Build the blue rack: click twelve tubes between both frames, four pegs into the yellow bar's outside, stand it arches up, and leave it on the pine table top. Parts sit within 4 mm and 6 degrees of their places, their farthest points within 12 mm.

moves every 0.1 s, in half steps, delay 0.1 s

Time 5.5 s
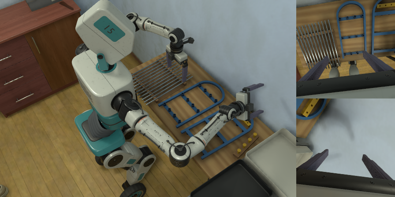C551 R621798482575539553503418557128e514773397 L518801538500600500554500416128e461745586

R487578445496522561500e521488518
R479562454495516557500e523486521
R471544464497512552500e521482522 Le500500500
R460526473500510549500e519480523 Le498500501
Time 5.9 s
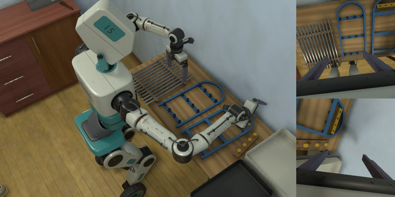C551 R618816469556573540550432554128e518770400 L519801538500600500554500416128e461744586

R452512480502506548500e517480523
R442500489504502547500e517476523 Le500498500
R433492499505502546500e515476521
R428486505505502546500e512478519
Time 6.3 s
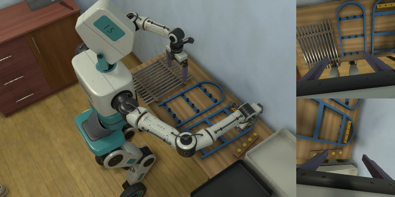C551 R607819465527588540574454550128e522765405 L519801538500600500554500416128e461744586

R425482512507500545500e511482517
R427478512507498541500e510484515
R435476512506496536500e511480517
R443474510506496532500e506482513
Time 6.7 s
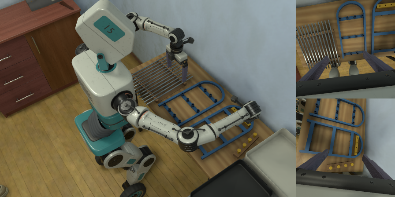C551 R591815467497590544585479548128e524761408 L518801538500600500554500416128e461744586

R450474507503498527500
R460476504502498522500
R470480505503498517500
R479488504503498512500
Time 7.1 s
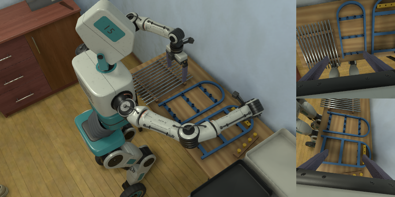C551 R580809469478586546587495549128e525758410 L518801538500600500554500416128e461744586

R488494500
R496498500499498503500
hold
hold
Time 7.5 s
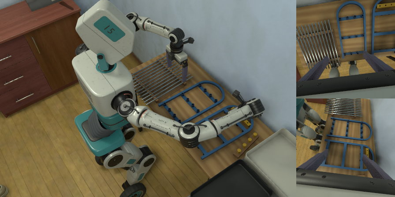C551 R576807469473584547586500550128e525758411 L518801538500600500554500416128e461744586

hold
L494512501499500503460
L484528505496500505460
L472550508492498510460
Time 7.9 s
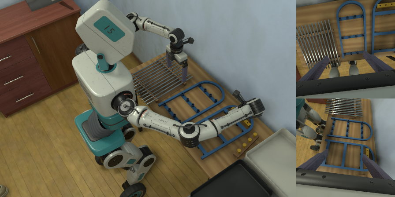C551 R576807469472584547586500551128e525758411 L518802539499600500554500416128e461745586

L461570510491496515500
L455582511488498519460
L452588514487498520460
L452588514487498520460e484556536
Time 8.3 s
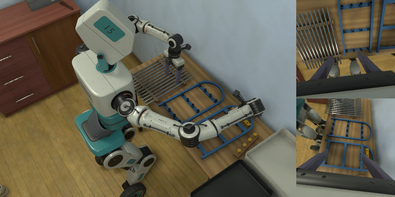C551 R577807469472584547586500551128e525758411 L510816541489599492556500417080e460755593

L451588512488498519460e482556532
L452588511487498517475e485558526
L455588511487498517500
L461580510489498516500
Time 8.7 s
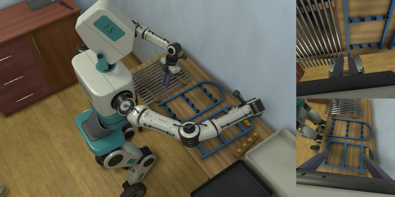C551 R576807469472584547586500551128e525758411 L499836543475595482557500418015e456768601

L468568508491498512500
L480548505495498508500
L490530504
L498514501
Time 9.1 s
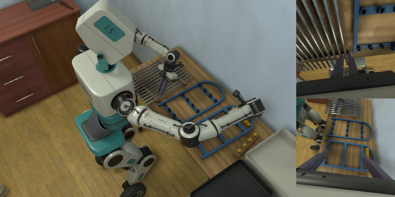C551 R577807469472584547586500551128e525758411 L492851545466591475559500419015e454778603

L500502500500500500500
hold
L500500500
L500502500
L500510500
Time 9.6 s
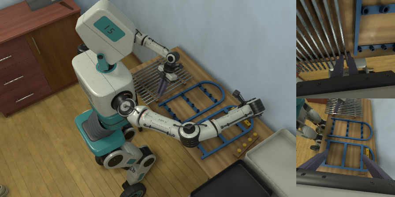C551 R577807469472584547586500551128e525758411 L492853545466591475559500419015e453780603

L501520502
L501530502
L500536500
L500530500
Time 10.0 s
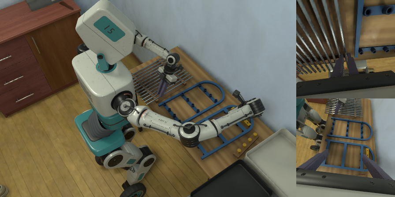C551 R577807469472584547586500551128e525758411 L492857545466591475559500419015e453782603

L500520500
hold
L500502500
L500500500500500500485
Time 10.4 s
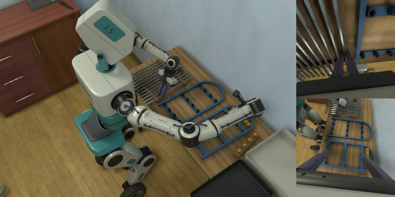C551 R577807469472584547586500551128e525758411 L492862545466591475559500419015e453784602

hold
hold
hold
hold
hold
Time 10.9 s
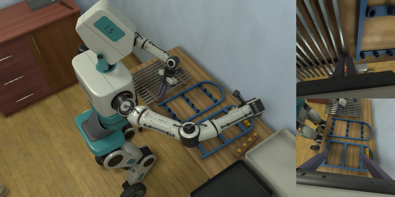C551 R577807469472584547586500551128e525758411 L492862545466591475559500419008e453784602

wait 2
L503488501e501486502
L504472500501502497500
L513456499502504492500
L528448499503506486500
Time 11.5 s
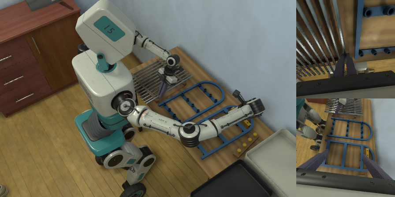C551 R577807469472584547586500551128e525758411 L493858545467591476558499418008e454782602

L545446500505510478500
L557452497505512471500
L563458496505514466500
L566460496507514465500
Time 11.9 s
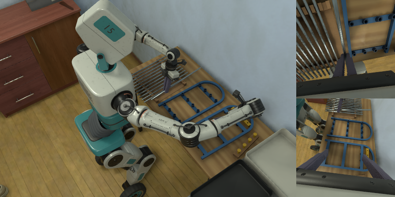C551 R577807469472584547586500551128e525758411 L503846545483597481550492414008e455774602

L566464496507514465500e503466498
L566470496507514465500
L568472495507514465500
L568474495507514465500
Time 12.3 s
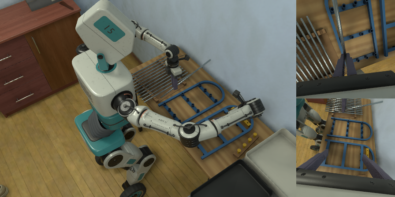C551 R577807469472584547586500551128e525758411 L518839544507599487537485408008e456768601

L568478495508514467500
L570480494508514467500
L570480494507514465500
L568480493507514465500
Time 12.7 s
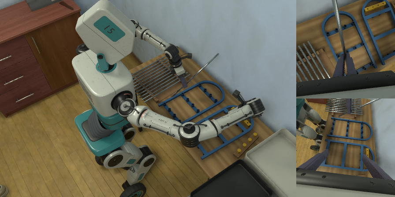C551 R577807469472584547586500551128e525758411 L534834543531595490523483404008e457766600

L567480491507514465500e502494496
L567480491507514465500
L567478491507514465500
L567482491507512465500
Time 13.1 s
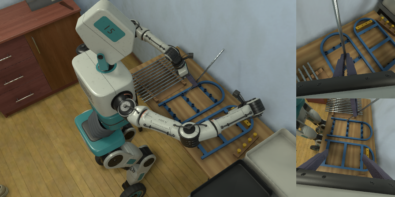C551 R577807469472584547586500551128e525758411 L549829541553584490508484402008e458765599

L566482489507512465500
L567482487507514465500
L567486487508514464500
L567490487507514465500
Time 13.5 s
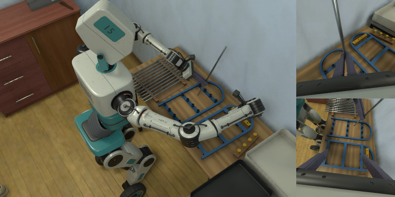C551 R577807469472584547586500551128e525758411 L564826538572568488494489401008e459769597

L565496483507514465500
L561504481507512465500e510548475
L548514482504510472500
L534520486502508480500
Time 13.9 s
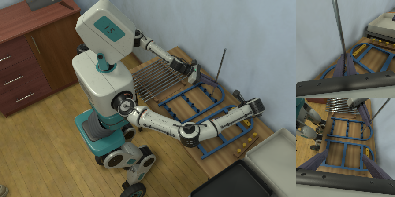C551 R577807469472584547586500551128e525758411 L578826534586548483482497402008e461777592

L517520494503504489500
L506516499
hold
L500504500
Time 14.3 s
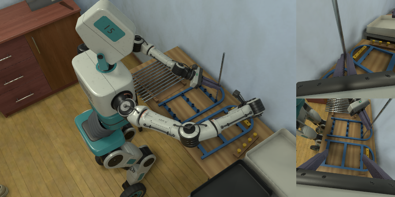C551 R577807469472584547586500551128e525758411 L581829533588543481479500402008e462785589

hold
hold
L500506500499500498500
L498514501
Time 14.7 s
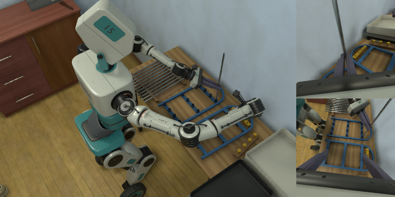C551 R577807469472584547586500551128e525758411 L581830533589542481479500402008e462785589

L498524501
L498532501
L497536499501500502500
L498536501500498504500
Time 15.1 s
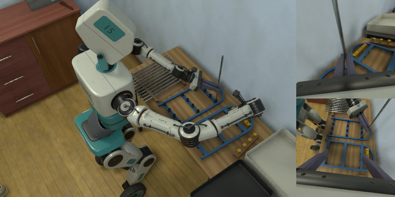C551 R577807469472584547586500551128e525758411 L581836533589542481479500402008e461790588

L498528501500500504500
L495528503500500504500
hold
hold
L498514501501500502500e503494501
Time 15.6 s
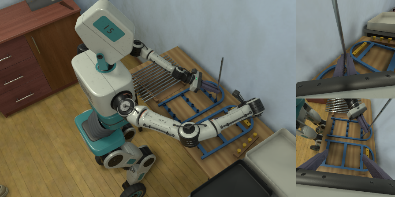C551 R576807469473584547586500551128e525758411 L581838533588542481479500402008e461792587

L500502500500500500510e501494502
L500500500500500500507
hold
hold
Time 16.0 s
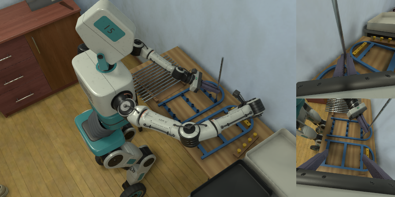C551 R577807469472584547586500551128e525758411 L581838533589542481479500402008e461791587

hold
hold
L500498500
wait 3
L488500503
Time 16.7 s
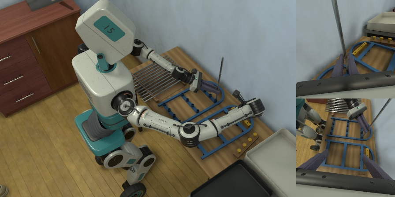C551 R577807469472584547586500551128e525758411 L581838533589542481479500402015e461791587

L471502506499500503500
L452504511498496508500
L441506515496492517500
L438510515494490525500
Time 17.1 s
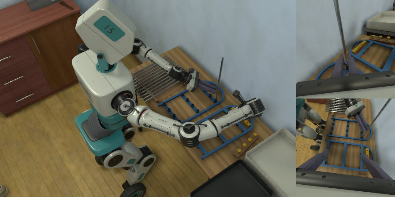C551 R577807469472584547586500551128e525758411 L575838534588545482480499402015e458791592

L440514514495488529500
L440516514494488532500e500456519
L438514515493488535500
L438514515493486535500
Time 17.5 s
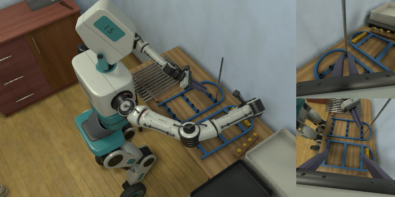C551 R577807469472584547586500551128e525758411 L561840537578561486490491401015e456784598

L439514512493486535500
L439512512493486535500
L439512512493486535500
L439512512493486535500
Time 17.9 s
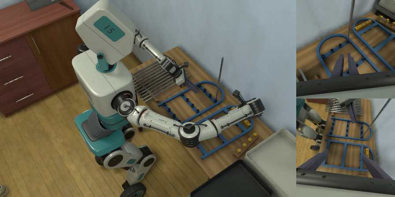C551 R577807469472584547586500551128e525758411 L547843541561579490503485401015e455778601

L437512513493486535500
L439510512492486533500e497484507
L439510512492486533500
L437510513493486535500
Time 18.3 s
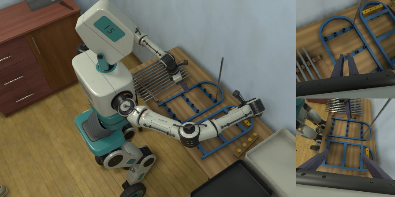C551 R577807469472584547586500551128e525758411 L533846543540591491518482403015e454775603

L438508510493488535500
L438508510494488532500
L438508510494486532500
L438508510492486533500
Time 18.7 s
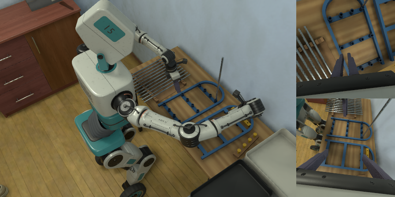C551 R577807469472584547586500551128e525758411 L520847546517598489532484407015e453775604

L438508510493486535500
L437506509493486535500
L437506509492486533500
L438506510494486532500e493506507
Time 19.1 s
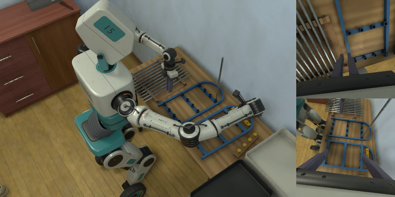C551 R577807469472584547586500551128e525758411 L506849548493598484546489412015e452777605

L440506509494488532500e491504508
L446508508495488529500
L455514504494490525500
L472514504496494517500
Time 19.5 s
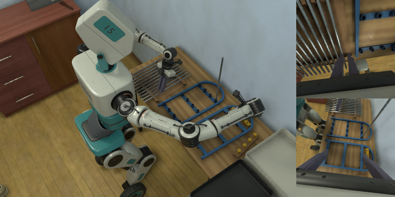C551 R577807469472584547586500551128e525758411 L492850550472593478556497417015e450779607

L486514504
hold
L500502500
L502500499500500500500
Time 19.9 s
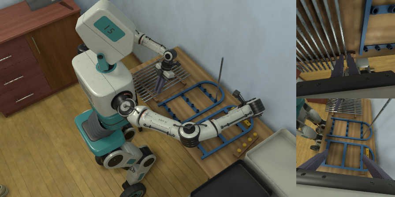C551 R577807469472584547586500551128e525758411 L488853551466591475559500419015e449781608

hold
L500502500
L500510500
L500520500
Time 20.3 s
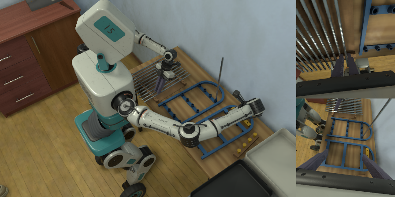C551 R577807469472584547586500551128e525758411 L488853550466591475559500419015e449781607

L499532498
L499538498
L500530500
L500518500
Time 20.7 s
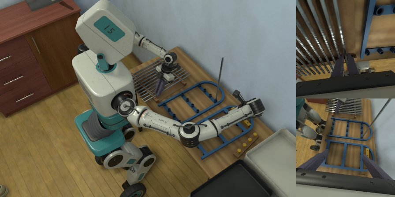C551 R577807469472584547586500551128e525758411 L488859550466591475559500419015e449784607

L500510500
hold
hold
L500498500500500500485
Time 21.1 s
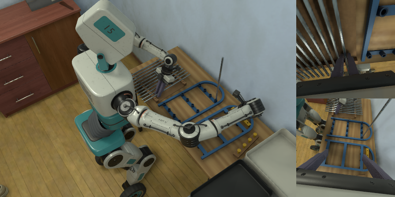C551 R577807469472584547586500551128e525758411 L488862550466591475559500419015e449786606

hold
hold
hold
hold
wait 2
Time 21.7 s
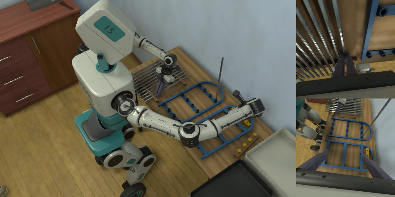C551 R577807469472584547586500551128e525758411 L488862550466591475559500419008e449786606

hold
L502488499
L503474498502500499500
L508458495502504492500
L518448491503506486500
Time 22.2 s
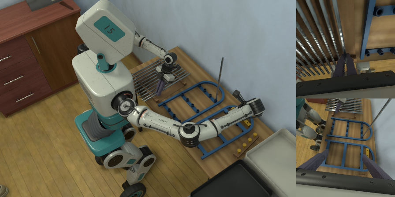C551 R577807469472584547586500551128e525758411 L489858550467591476558500419008e449784606

L531446485505508478500
L539450480508512471500e509456499
L545456477509512469500
L546460476508512467500
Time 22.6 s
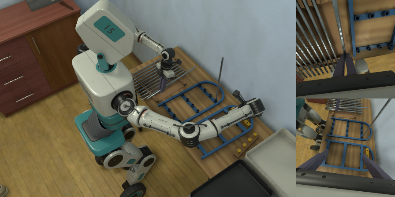C551 R577807469472584547586500551128e525758411 L496847547483597483551494414008e450776607

L546464476508514467500
L546468476508512467500
L546474476508512467500
L549476477507512465500
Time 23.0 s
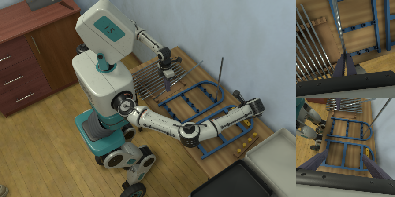C551 R577807469472584547586500551128e525758411 L506839541507599489540487409008e453770605

L548478475507512465500
L548478475509512466500
L548480475509512466500
L549480472509512466500e510484486
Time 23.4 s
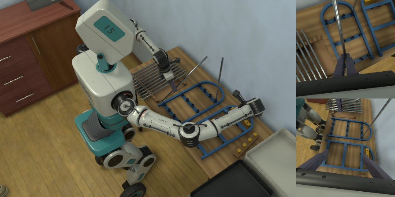C551 R577807469472584547586500551128e525758411 L517834535532595494528485405008e455767603

Re497492499 L549480472508512467500
L547480473508512467500
L550478474509512466500
L549482472509514466500
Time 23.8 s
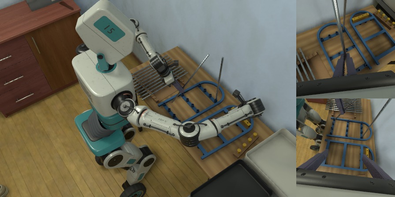C551 R577807469473584547586500551128e525757411 L528830529554584496515486402008e457764599

L548482470509514466500
L548484470507512465500
L549486472507512465500
L548490470509512466500
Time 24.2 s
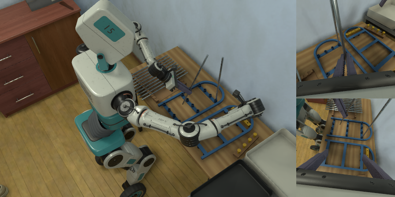C551 R577807469472584547586500551128e525757411 L539826523574567494502490401008e460766595

L549496472509512466500
L546504471508512467500e511528479
L536514478506510475500e507534481
L525520484504508481500e503534489
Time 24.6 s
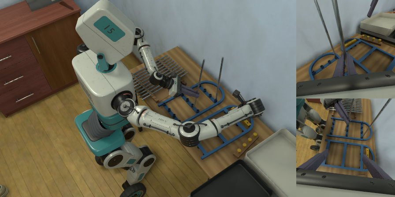C551 R577807469472584547586500551128e525757411 L549826517587548491491497400008e463773590

L514520492e502522492
L505514497501502497500e501512494
L500506500e499510498
Le498506501
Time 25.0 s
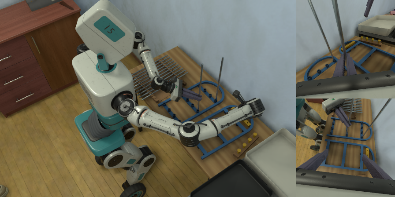C551 R577807469472584547586500551128e525757411 L552830515590542489488500401008e463778588

hold
L500500500
L500502500
L500506500
L498514501
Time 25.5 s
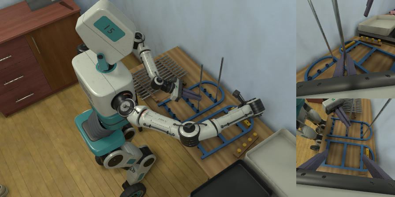C551 R577807469472584547586500551128e525757411 L552830515590543489488500401008e463779589

L498522501
L501528502
L500532500e502512492
L496534500501500502500e502510492
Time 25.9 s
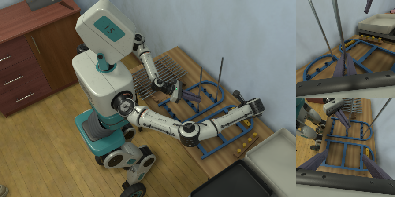C551 R577807469472584547586500551128e525757411 L552834515590542489488500401008e463782588

L497526502502500503500e500510496
L497524502501500506500
hold
hold
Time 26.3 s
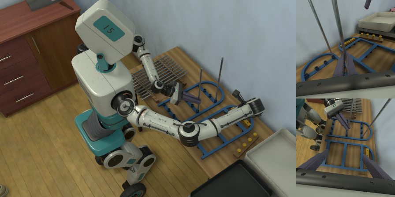C551 R576807469473584547586500551128e525757411 L551838515590542489488500401008e463784587

L498512501500500504500
L500502500500500500510
L500500500500500500507
hold
